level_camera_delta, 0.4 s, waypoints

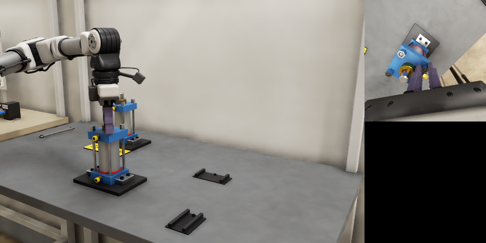R -192 263 944, 0 100 0, 31 0 -95, 14. Base. Camera 430, 0 25 97, 100 0 0

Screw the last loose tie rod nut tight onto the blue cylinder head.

R500500500500515500486 B500500500
